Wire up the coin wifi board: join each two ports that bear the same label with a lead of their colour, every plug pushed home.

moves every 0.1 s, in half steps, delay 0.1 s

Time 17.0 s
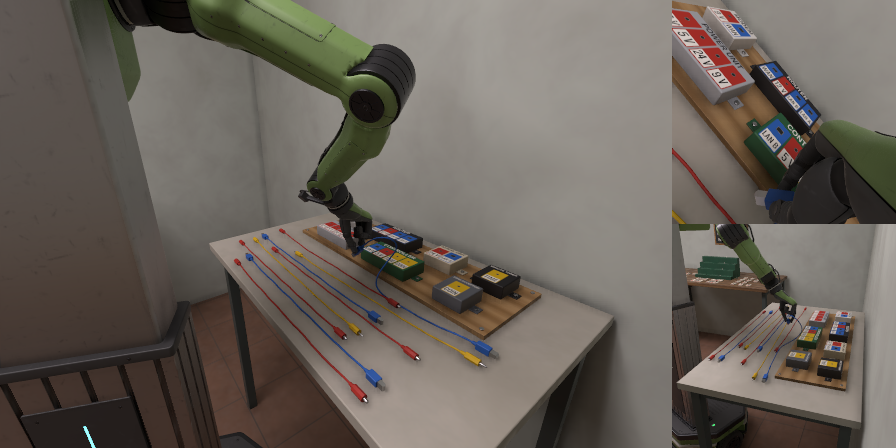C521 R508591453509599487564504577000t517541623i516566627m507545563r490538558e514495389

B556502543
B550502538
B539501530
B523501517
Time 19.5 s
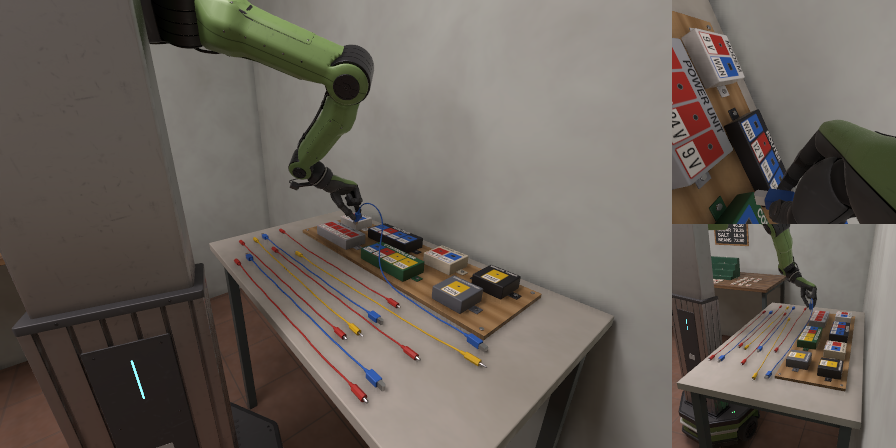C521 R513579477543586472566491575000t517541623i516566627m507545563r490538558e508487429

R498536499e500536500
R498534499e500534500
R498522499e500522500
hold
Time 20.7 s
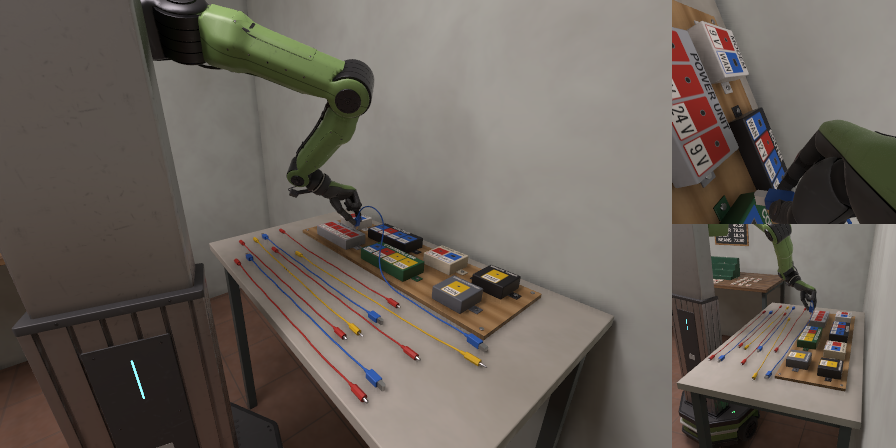C521 R513581477549583472565487575000t517541623i516566627m507545563r490538558e508493431

R573492470483508475500
R573536465484512491500
R551564475487512505500
R522570490490508513500
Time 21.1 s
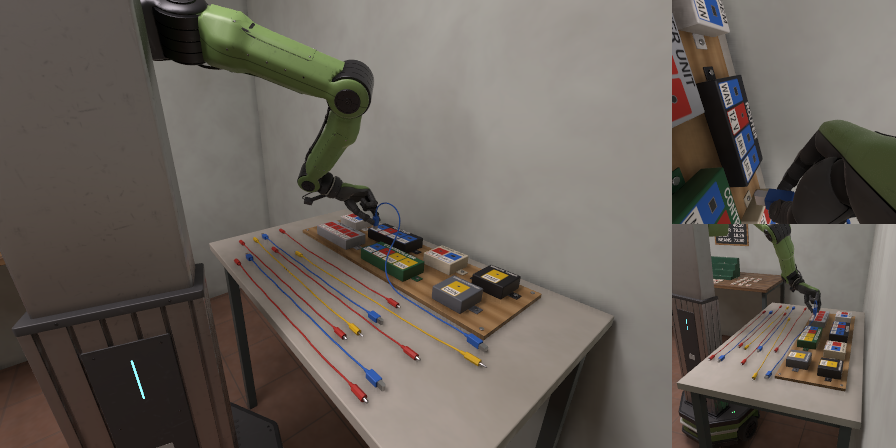C521 R527583470557571459568487572000t517541623i516566627m507545563r490538558e508493430

R503550499495504511500
R497522501
hold
R498500499500500500500
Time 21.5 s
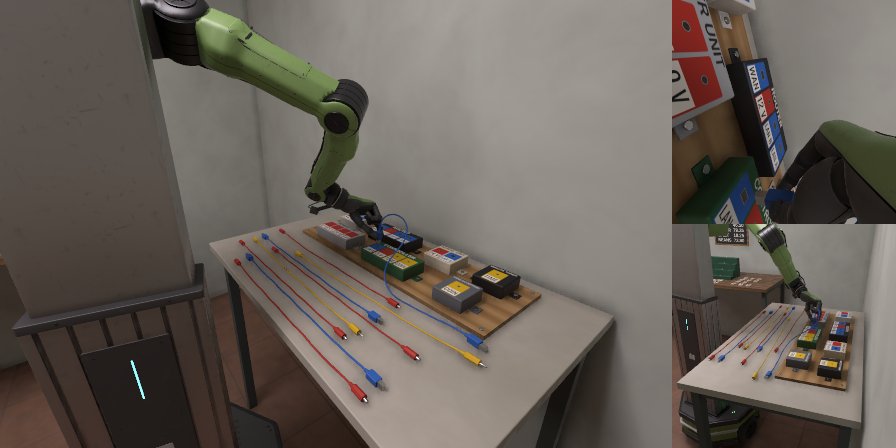C521 R528591470551573455571494571000t517541623i516566627m507545563r490538558e504503426

hold
hold
R499500502502498501500
R497502503501496503500
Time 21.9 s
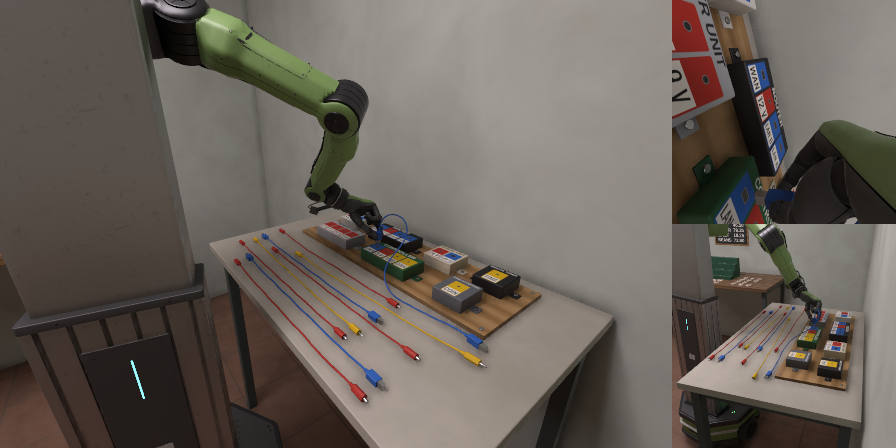C521 R528591470551574455570494571000t517541623i516566627m507545563r490538558e504503426

R497508503500498504500
R497514503501504503500
R499514502500508500500
R500508500
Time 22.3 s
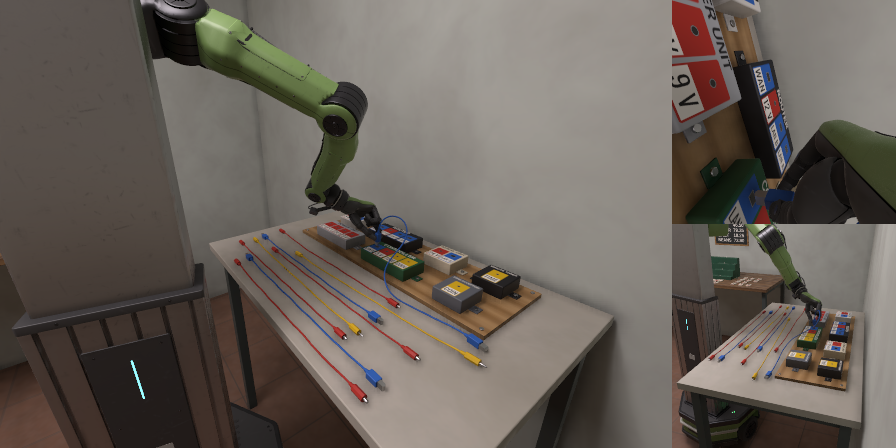C521 R528594470549574455572495569000t517541623i516566627m507545563r490538558e503505425

R501504498
R503500497
R504500495
R504500495
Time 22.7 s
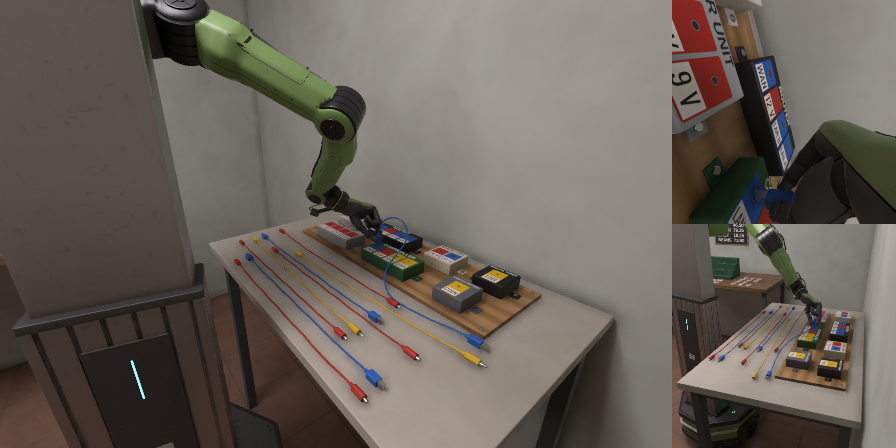C521 R528594470549574454572495569000t517541623i516566627m507545563r490538558e503506425

R502502496500500500500
R501504498500502500500
R499504502
R497504503500504500500
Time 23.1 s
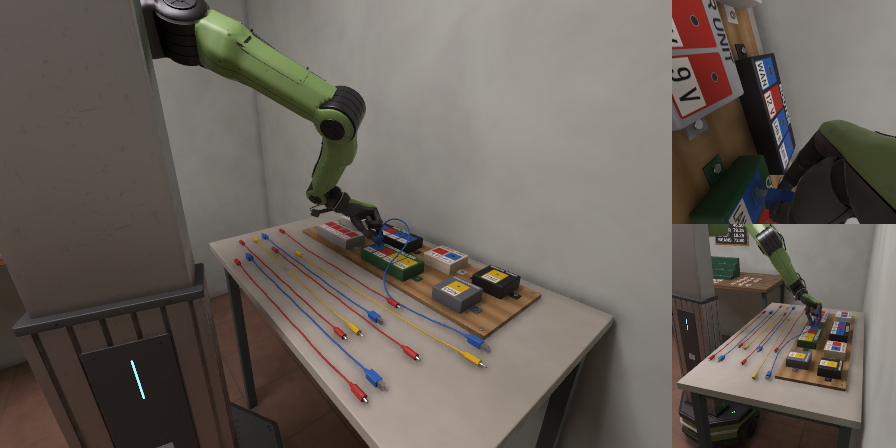C521 R528595470548574454573495568000t516542623i516566627m507545563r490538558e502506425

R497508503500504500500
R495512502500506500500
R496514500499508502500
R496514500499508502500
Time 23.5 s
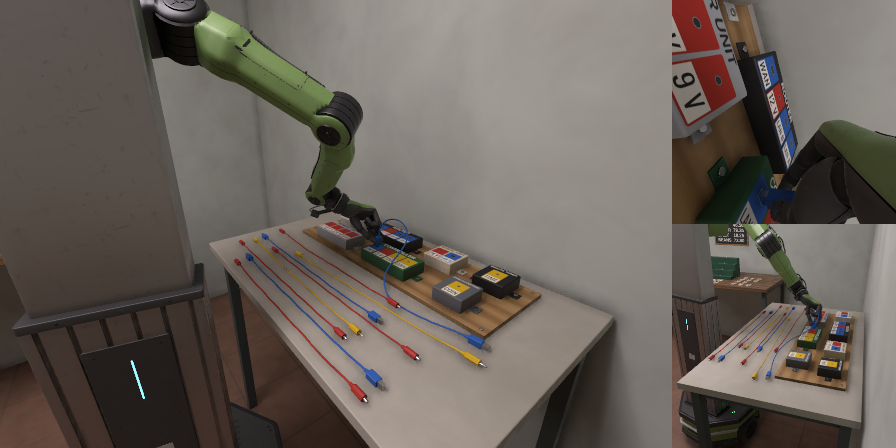C521 R528596470546574452575495566000t516543623i515567627m507545563r490538558e501508425

R496512498
hold
hold
R498504499500500500500t504519491i503478494
R500498500t501506498i501493499
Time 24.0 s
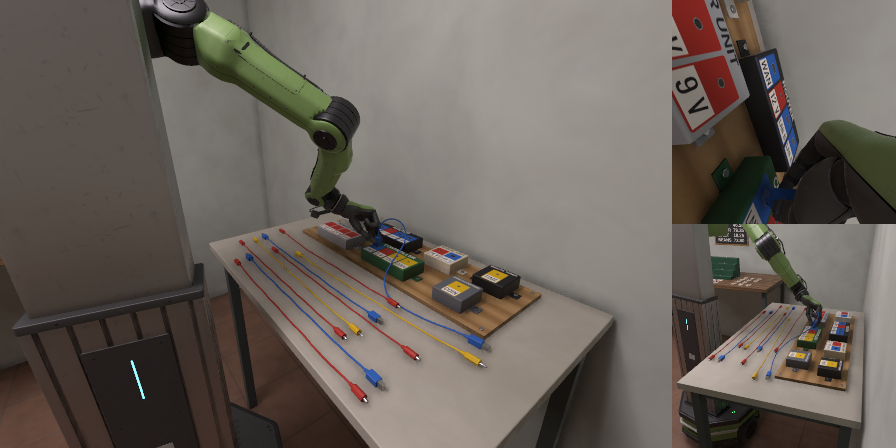C521 R527597470546574451577495564000t515544622i515568627m507545563r490538558e500511426

R500498500t500499500i500501500
R500498500500498500500t500498500i500502500
R504492502500494500500t500498499i500504499
R508486501500488500500t500496500i500504500m500500501
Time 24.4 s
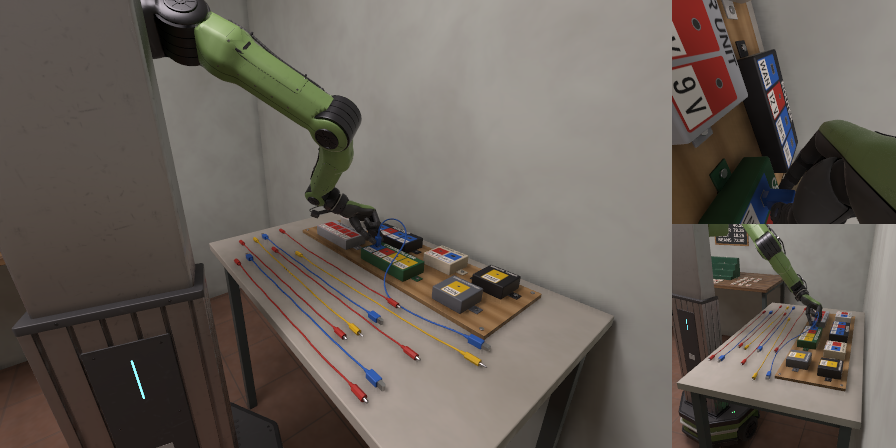C521 R528596471547574452576495565003t515540623i515570627m507545563r490538558e501509426

R510484502499484502500t499489500i500501499m500499505r500501504
R509484504497482501500t500487501i500496499m500498507r500501505
R506482505497482501500t500487501i500495499m500498508
R504482502497482503500t500495501i500496499m500500506r500501504
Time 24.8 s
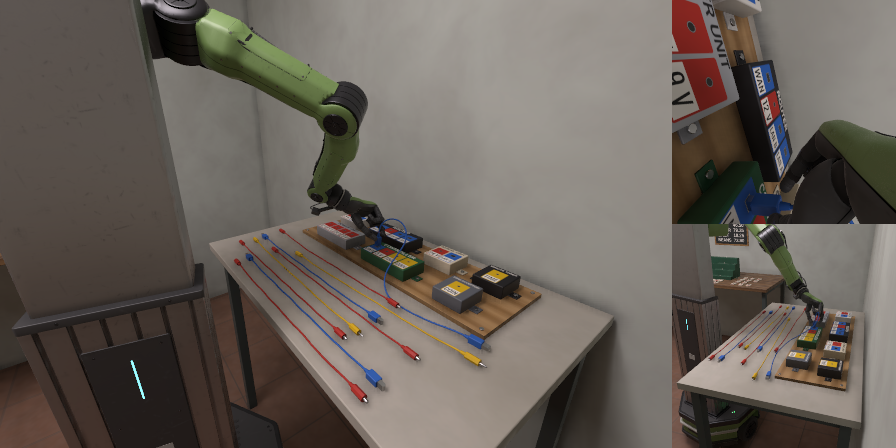C521 R530593471551574456568496573013t515529623i515570626m507543568r490539562e504504426

R500488500497488503500t500500501i500497500
Rm500500502
Rm500500502r500501501
R500500500500500500500
Rt500505500i500495500
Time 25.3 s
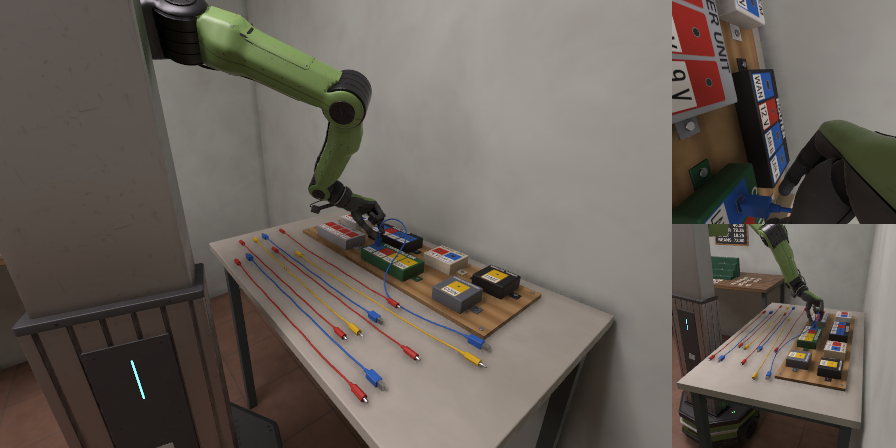C521 R530591472554574459563498578013t515527625i515567626m507543574r490540566e506498427

R503504499t500506500i500494500
R504508500500502500500i501494500
Rt500505500i501494500
Rt501505500i501494500
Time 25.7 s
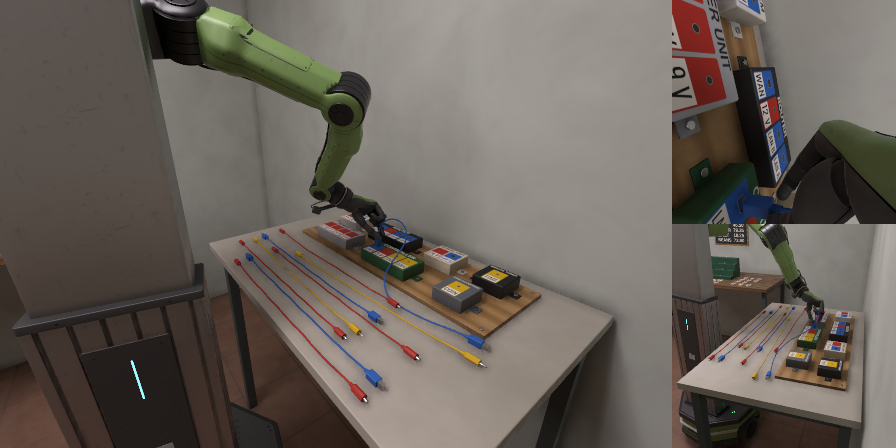C521 R530592472553574458563498577005t514532625i516560626m507543574r490540566e506500427

R500502500500500500500t501506500i500494500
R502502501t501507500i500494500
Rt501508499i500498499
Rt502509499
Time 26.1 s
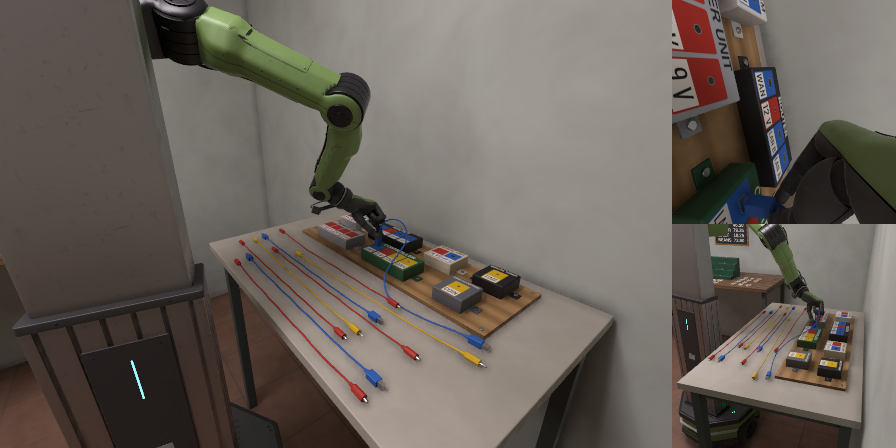C521 R530592472553574458563498577001t513534626i516557627m507543574r490540566e506500427

Rt503509497i502490497
Rt504517494i503483494m500500497r500500497
R500502500t504524491i504477491
R496504500500502500500m500500497r500500497
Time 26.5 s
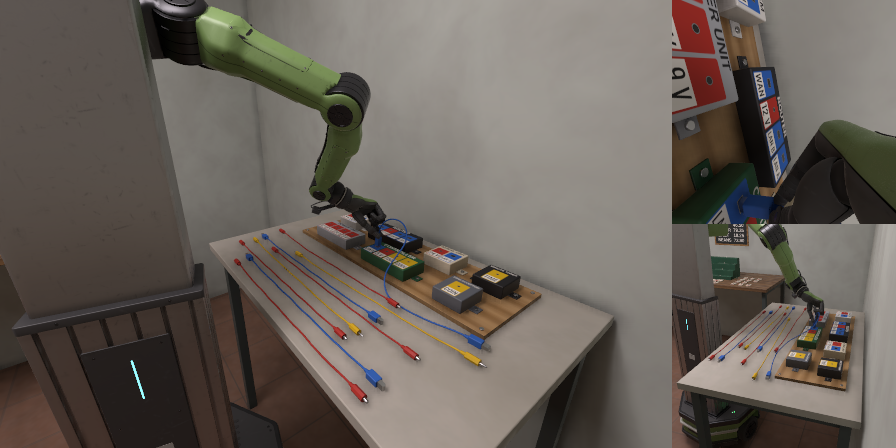C521 R530592472553574458564498577000t513535625i517552626m507543572r490541564e506500427

R493508501499504502500m500500497r500500497
R492512499499504502500m500500497
R495514496499504502500t504522492m500500497r500500497
R498518495501506503500m500500497r500501497
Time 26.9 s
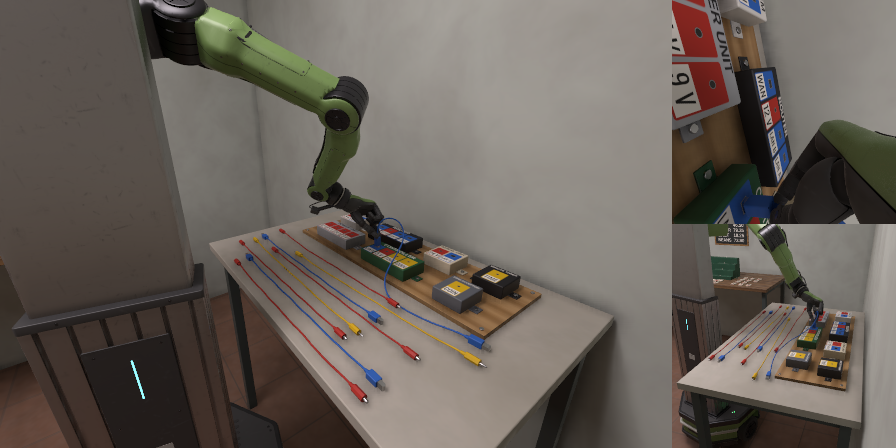C521 R529592472553573457565498576000t513537625i516553626m507543569r490541561e505501427

R500518496
R500514496m500500497r500501497
hold
Rm500500497r500501498
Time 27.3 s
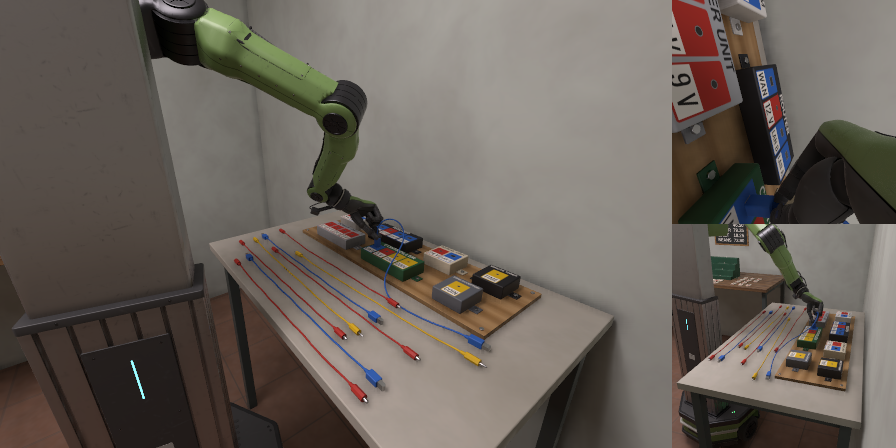C521 R529593472551573456567498574000t513538625i516554626m507543566r490542557e504503426

hold
Rm500501498r500501499
R501506498t504517494i503483493m500501501r500500501
R500498500500498500500t503504498i501496498m500500506r500499505
R502494501t502493499i499509499r500500507
R502492501500498500500t501490499i499513499m500500506r500498508
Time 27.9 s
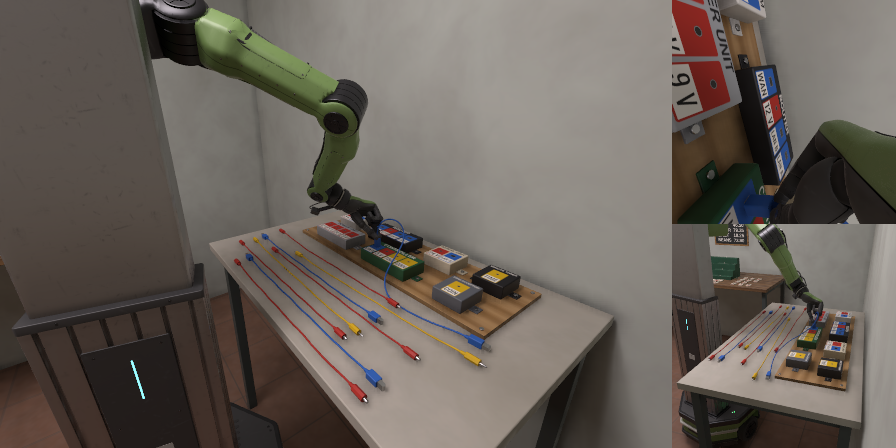C521 R529593472552574456567497575000t514537625i516554626m507544565r490542557e504503426

R497490501500496500500t501490499i499515499r500498506
R492486503500496500500t500494500i499508500
R490478507501492498500t500498500i499502500m499500502
R490468508502490496500m499500502
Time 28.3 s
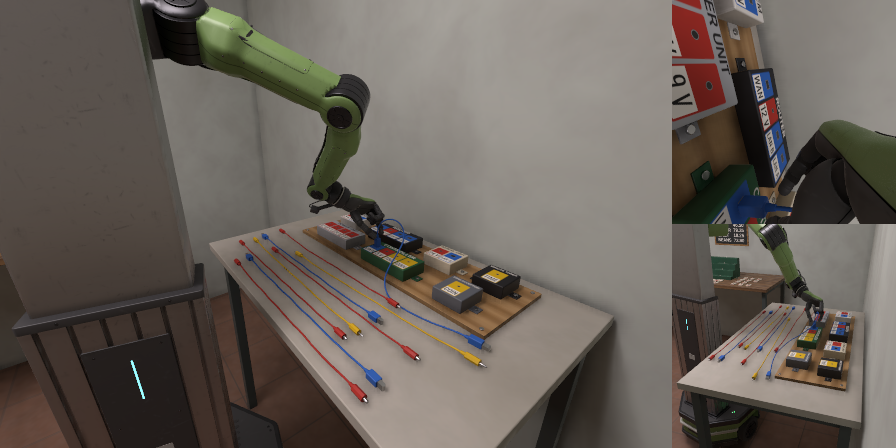C521 R528590472554573458564497577014t515526624i515567625m507544571r490540566e506498428

R485452513513502491500
R477438516531522485500i500499500m500500502
R467432525544532485500
R457434536549532489500
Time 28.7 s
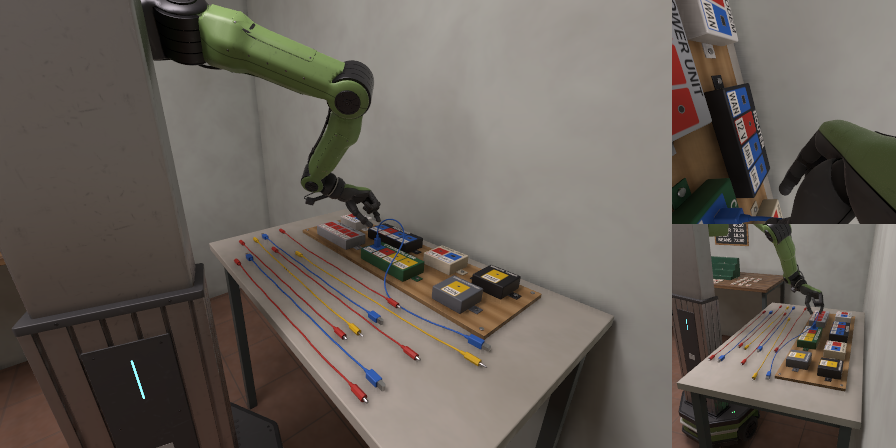C521 R525579476557575466568481571014t515527624i515567625m506544573r490540566e508493433

R447450549551530499500m500500501
R439466556551530508500
R454482543537520510500
R478492519515508505500
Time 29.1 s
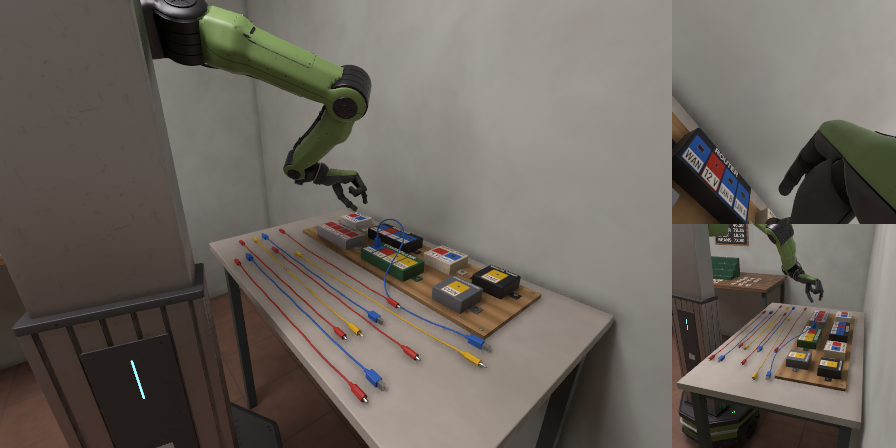C521 R515571485551584481580461546013t515527624i515567625m506543574r490540566e507497435

R497498503
R501500498500500500500
hold
B500500497
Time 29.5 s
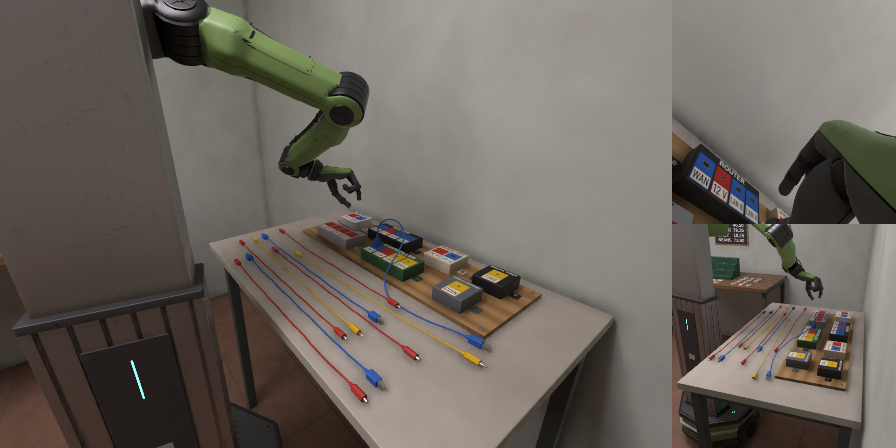C521 R512570487549586485582460540013t515527624i515567625m506543574r490540566e506499435

B501500490
B502500479
B503500469
R501500498 B504500459
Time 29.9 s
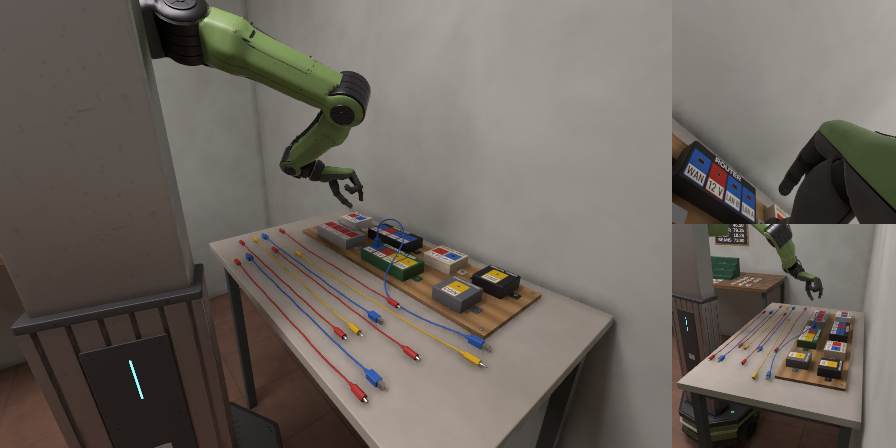C521 R515570484549586483584460537013t515527624i515567625m506543574r490540566e508498430

B505500451
R501500498 B506500443
B507500436
R501500498 B508500429
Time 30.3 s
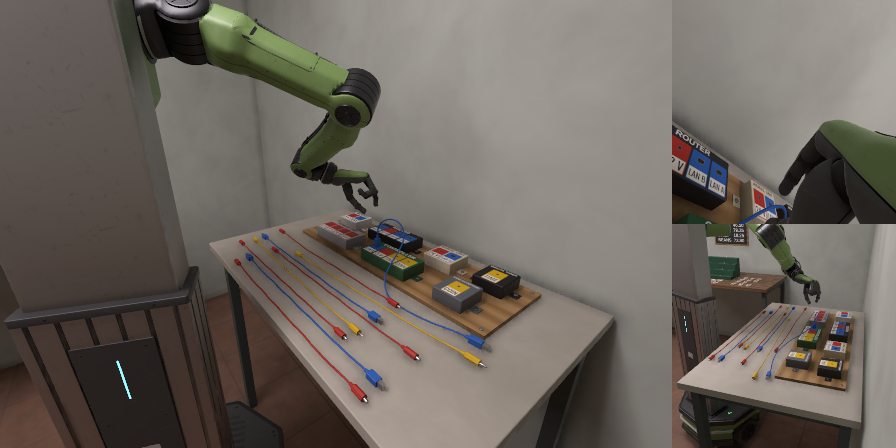C521 R524570470546586478588460527013t515527624i515567625m506543574r490540566e510498419

B508499423
B509499418
R501500498500502500500 B509499416
B509499414
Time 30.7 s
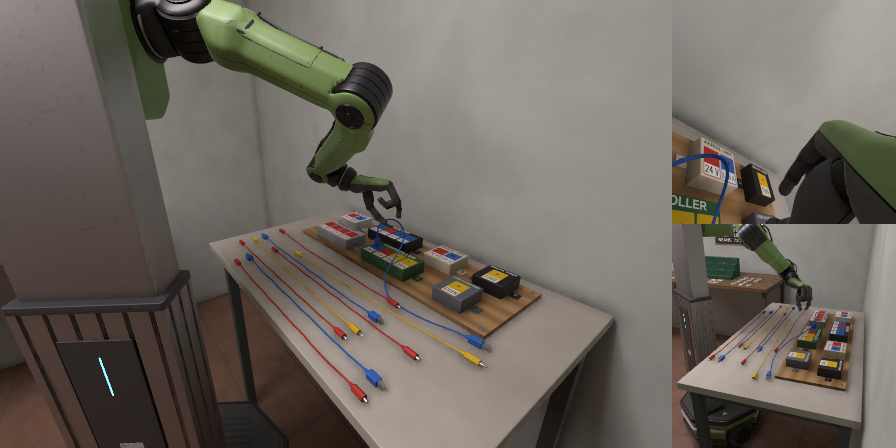C521 R536570443540586468591460508013t515527624i515567625m506543574r490540566e511498397

B509499414
B510499414
B510499416
B509500419
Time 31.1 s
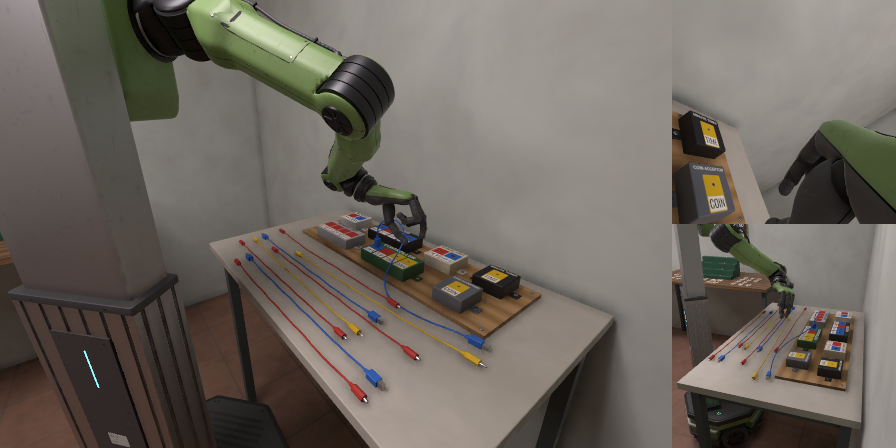C521 R542570411531586459590460485013t515527624i515567625m506543574r490540566e507499373

B508500424
B508500429
B507500435
R499498502 B506500442
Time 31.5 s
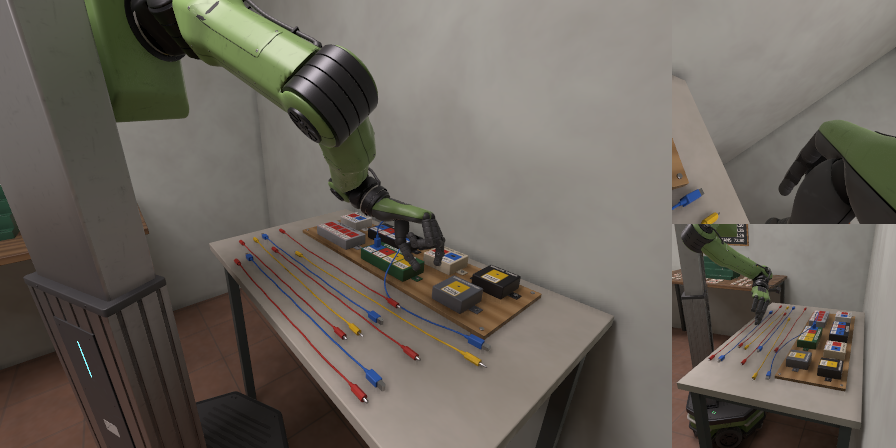C521 R541570379520586453584460463013t515527624i515567625m506543574r490540566e496499348

B505500451
R501498503 B505500460
B504500470
B503500480
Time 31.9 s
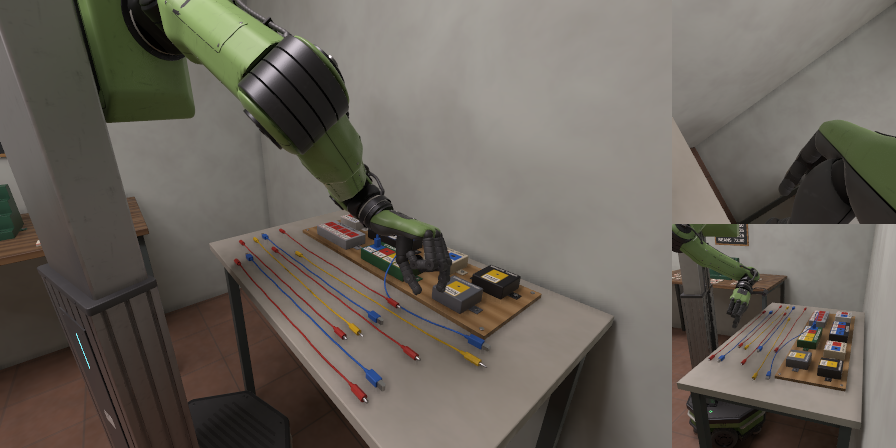C521 R536570361514586451578460452013t515527624i515567625m506543574r490540566e488499337

B501500490
R499498502500498500500
hold
hold
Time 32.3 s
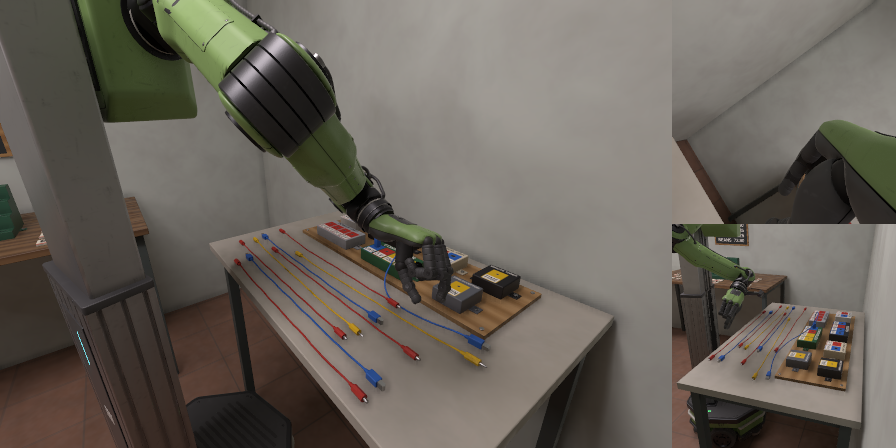C521 R535570357513586450577460450013t515527624i515567625m506543574r490540566e487498336

hold
hold
hold
R500500500
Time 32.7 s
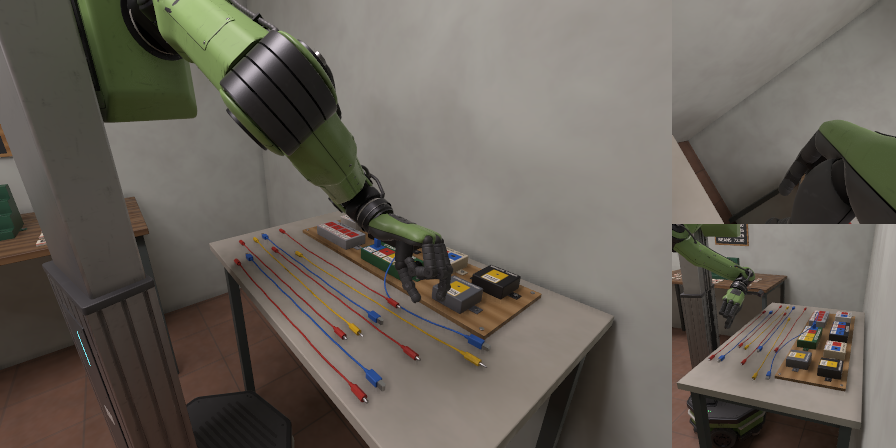C521 R535570358513586450577460451013t515527624i515567625m506543574r490540566e487498336

hold
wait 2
R500508500e500508500
R500522500e500522500
R500536500e500538500
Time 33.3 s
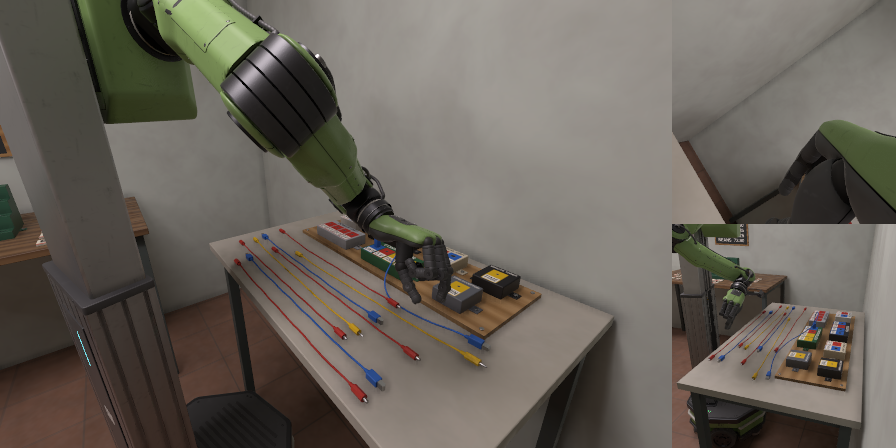C521 R535571358513586450577460451013t515527624i515567625m506543574r490540566e487499336

R499548502e497546501
R499558502e496554500
R499556502e496552500
R499552502e497548501
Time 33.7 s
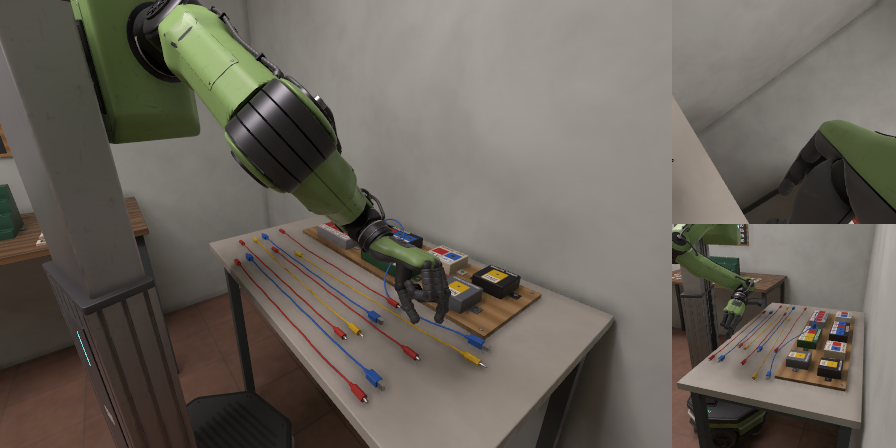C521 R535582358512586451578461450013t515527624i515567625m506543574r490540566e487508336

R499548502e498546499
R497548501e500546500
R497546501e500544500
R499546502e500546500
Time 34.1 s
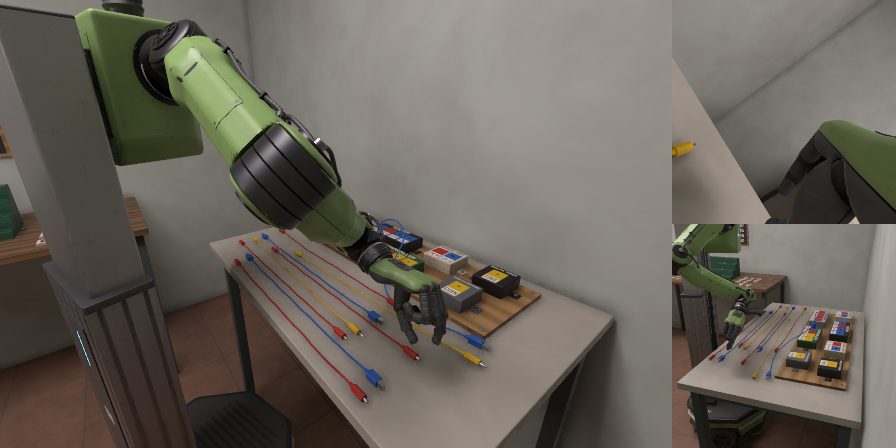C521 R535593358512586451577461450013t515527624i515567625m506543574r490540566e487521336

R499546502e500546500
R499540502e502542501
R499526502e504530500
hold
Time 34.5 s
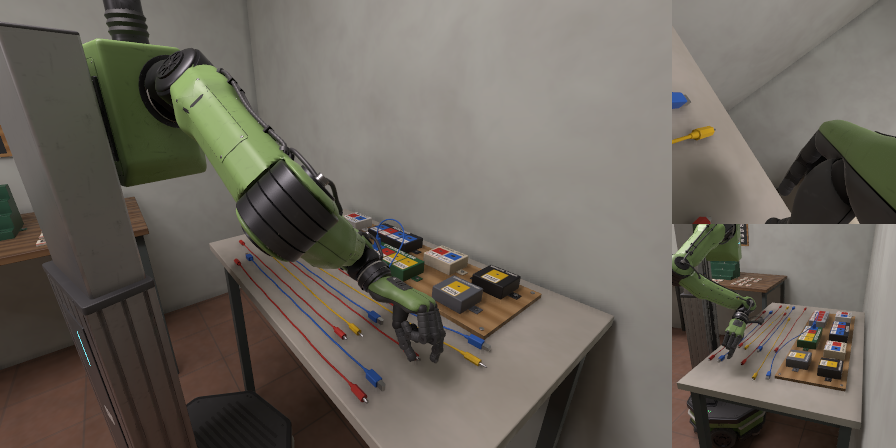C521 R535601358513586450577460451013t515527624i515567625m506543574r490540566e487530336

hold
hold
hold
hold
R518490513508508488500
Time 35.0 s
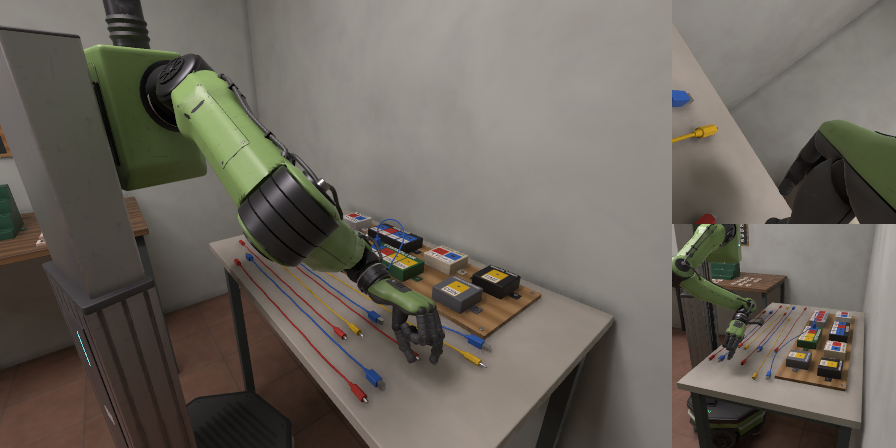C521 R535601358513586450577460451013t515527624i515567625m506543574r490540566e488530336

R536480527516518474500
R549472542525528465500
R556468550532534459500
R565462551535536457500
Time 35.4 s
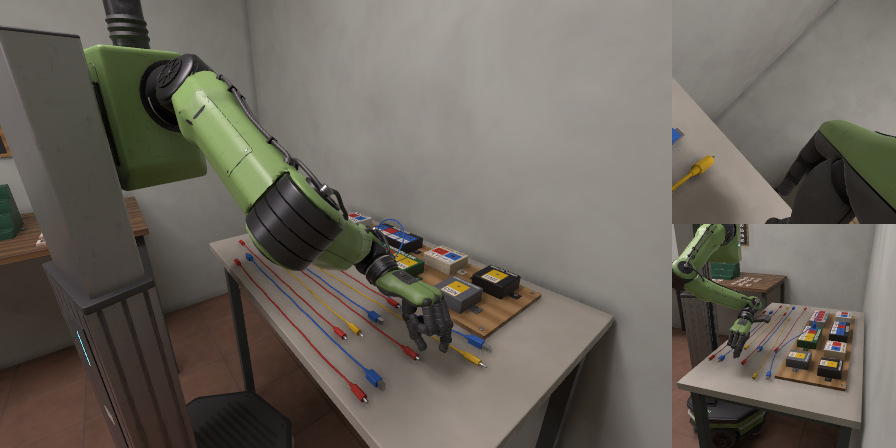C521 R542598363521588458564455438013t515527624i515567625m506543574r490540566e489533339

R570456549536536455500
R565458549538536456500
R557466548541536459500
R540492547543538464500
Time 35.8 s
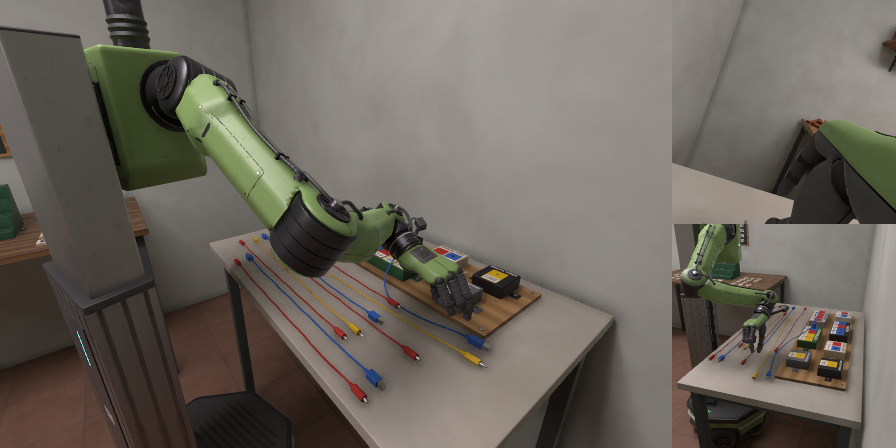C521 R558589376542587475525462411013t515527624i515567625m506543574r490540566e494542351

R526518545544540472500
R515546540540546479500
R509564533535552485500
R510568522527558493500
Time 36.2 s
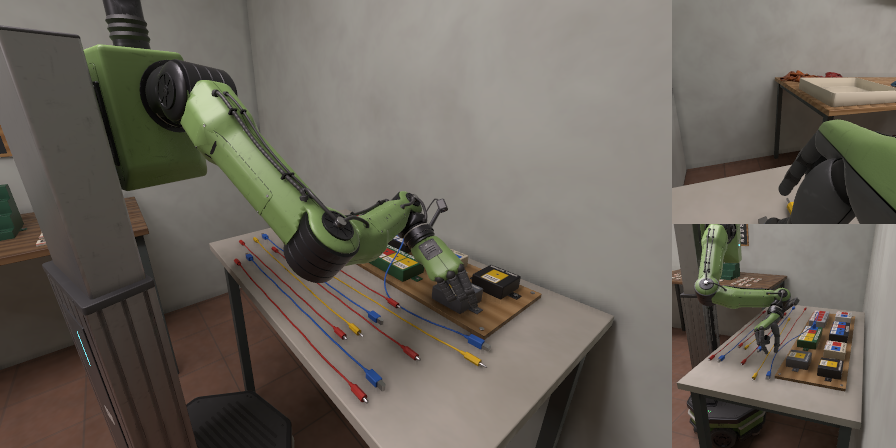C521 R564594386553584485489490401013t515527624i515567625m506543574r490540566e494554365

R510560516519556498500
R505536509509536500500
hold
R498500499
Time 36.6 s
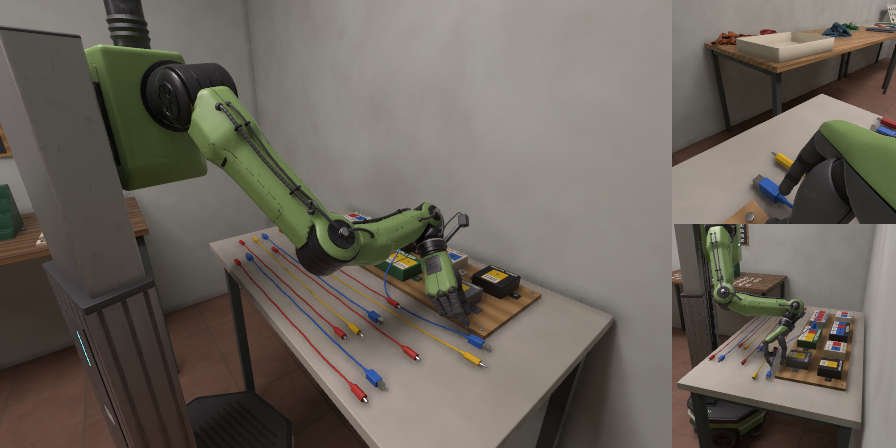C521 R566604388549585479458501409013t515527624i515567625m506543574r490540566e496557377

hold
R501502498500500500500
R503506484496506498500
R504508467495512496500
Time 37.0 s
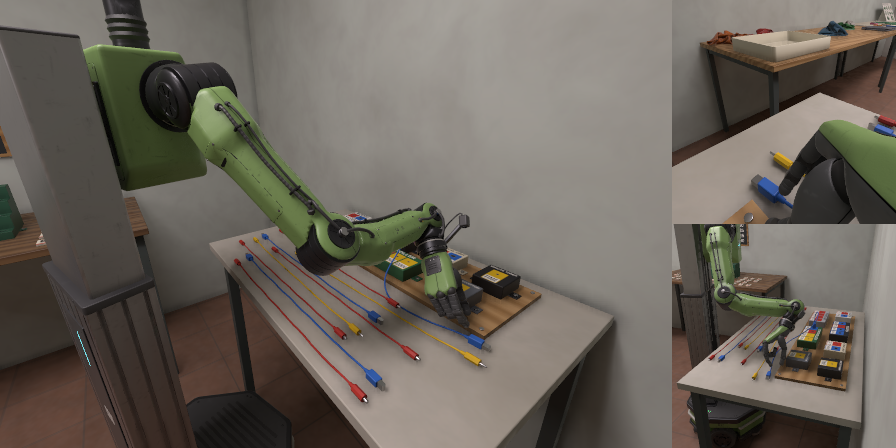C521 R566604388549585478458501409013t515527624i515567625m506543574r490540566e496557378

R506512459495516496500
R504518462495514498500
R502520477498508499500
R501520492501502503500
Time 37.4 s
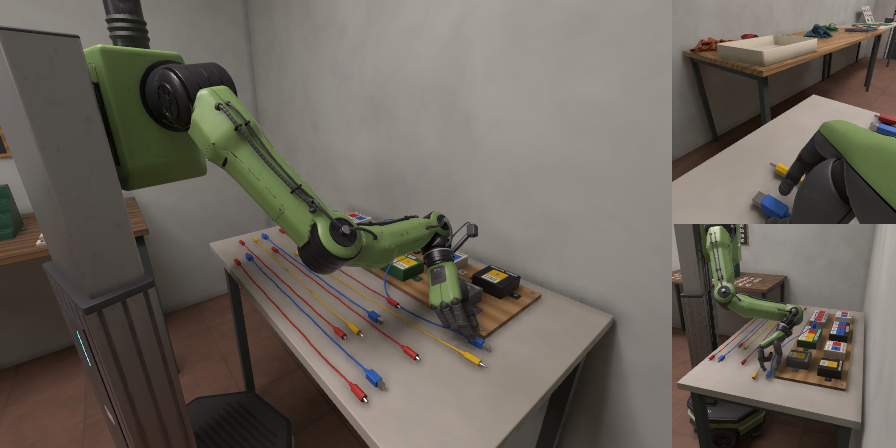C521 R567607380548583471449500414013t515527624i515567625m506543574r490540566e497557377

R500516500
R499512502
R500510500
R502508501502500501500t499498501
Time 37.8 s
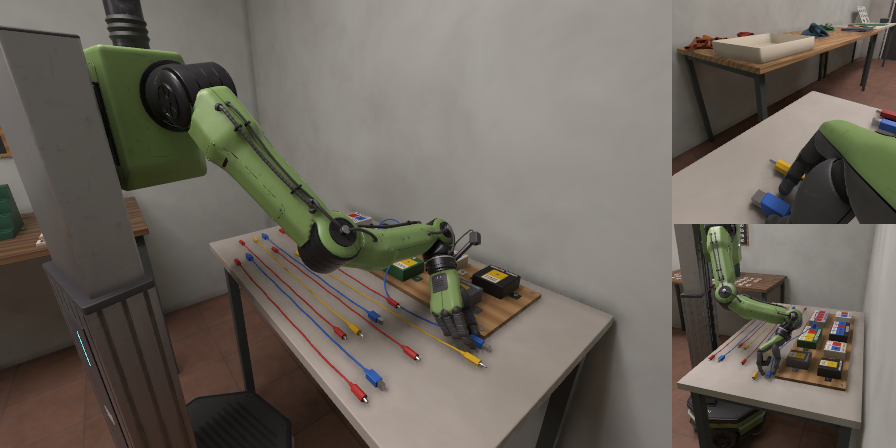C521 R567610379547583471448500415011t516529623i515567625m506543574r490540566e497557379

R502504501t499497501
Rt500501500i501496499
Rt501508498i502489497m500500497r500500497
Rt501513496i502484495
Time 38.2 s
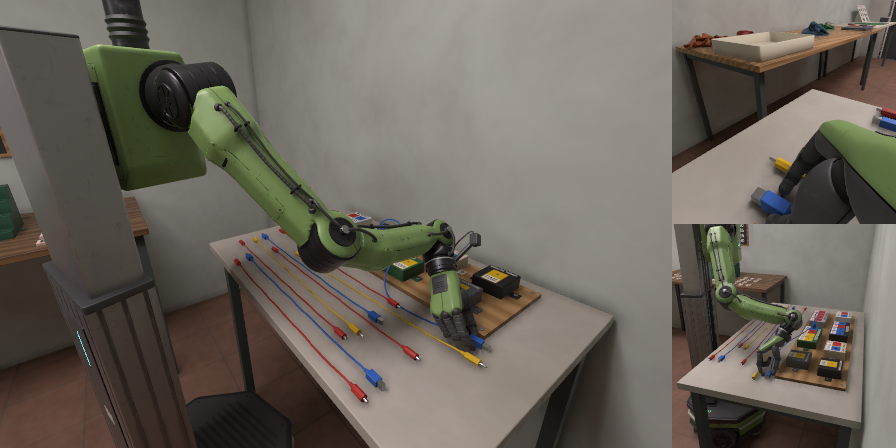C521 R567611379547583471448500415009t515531623i516565625m506543574r490540566e497557379

Rt499500501i499501501m500500501r500500501
Rt499500500i499502501m500500502r500500502
Rt501513496i502489496m500500499r500501500
Rt503526488i505475488m500500497r500500497
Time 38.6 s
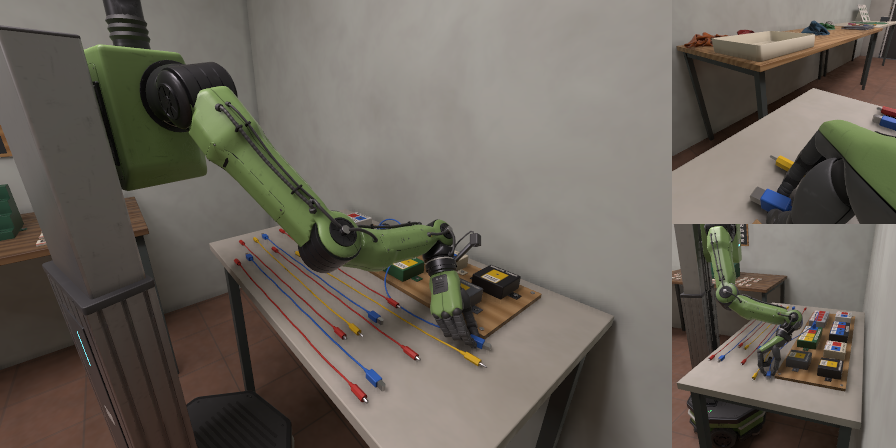C521 R567611379547583472448500415004t516534623i516562624m506543574r490540566e497557379

Rt503529486i505472486m500500497
Rt502526489i505476489m500500497r500500497
Rt501518493i503482493m500500497r500500497
Rt500510497i502490497m500500497
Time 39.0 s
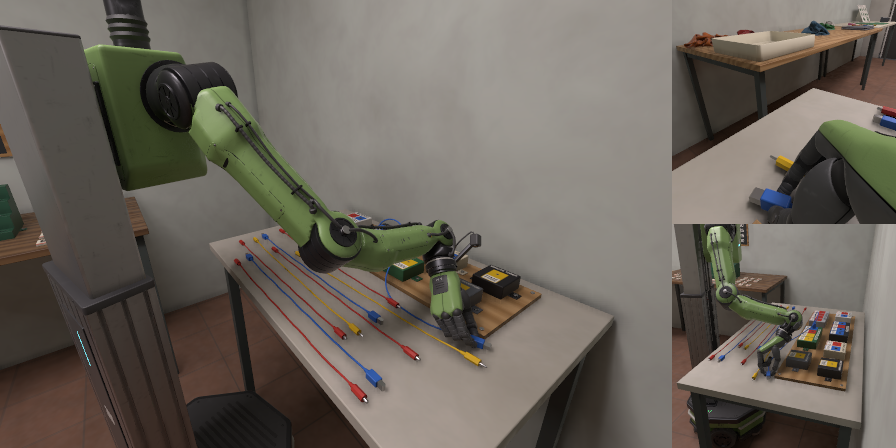C521 R567611379547584471448500415000t517537622i516559623m506543570r490540562e497557379

Rt500513495i502486495m500500497r500501497
Rt501517494i503483494m500500497r500501497
Rt501520492i503479491m500500497
Rt502524490i504476490m500500497r500501498
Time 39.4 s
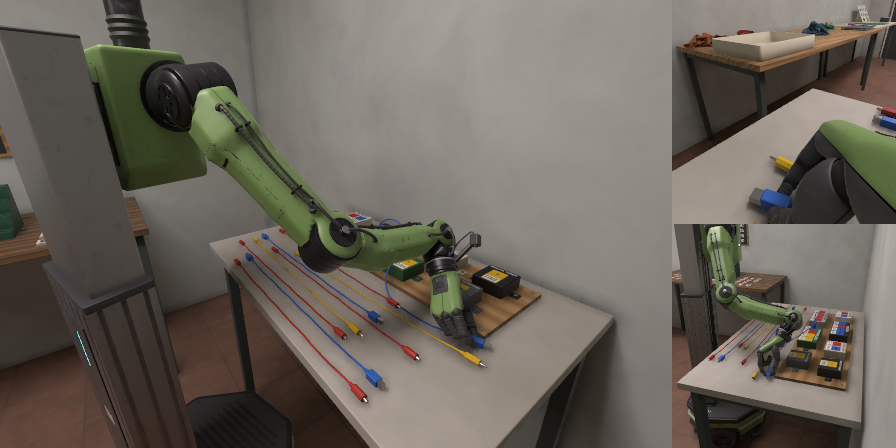C521 R567611379547584471448500415001t516536623i516560624m507544566r490541559e497557379

Rt502527487i505474487m500501498r500501498
Rt503528486i506473486m500501498
Rt503528488i504473487m500501499r500501499
R498502499m500501499r500497502
